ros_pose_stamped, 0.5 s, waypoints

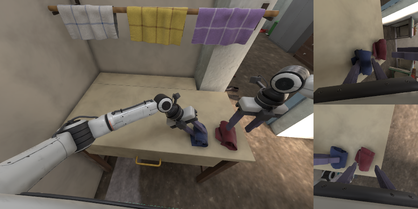R 444 -320 888, 0 1 -100, 0 -100 -1, 71. L 443 -167 822, -3 -70 -71, -3 -71 71, 44. Base. Head 6 49. Camera 148 8 1341, 66 7 -75, 10 -100 0
right_pose: {position: {x: 0.4435, y: -0.3203, z: 0.8876}, orientation: {x: -1.000, y: 0.002, z: -0.001, w: 0.003}}
right_gripper: {position: 0.0706}
left_pose: {position: {x: 0.4428, y: -0.1674, z: 0.8223}, orientation: {x: 0.924, y: -0.021, z: -0.009, w: 0.381}}
left_gripper: {position: 0.0444}
base: {forward: 0.0000, left: 0.0000, turn_left: 0.000}
head: {pan: 0.099, tilt: 0.850}

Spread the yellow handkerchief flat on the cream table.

right_pose: {position: {x: 0.4433, y: -0.3205, z: 0.8871}, orientation: {x: -1.000, y: 0.002, z: -0.001, w: 0.003}}
left_pose: {position: {x: 0.4440, y: -0.1527, z: 0.8364}, orientation: {x: 0.924, y: -0.019, z: -0.010, w: 0.382}}
base: {forward: 0.0004, left: 0.0000, turn_left: 0.000}
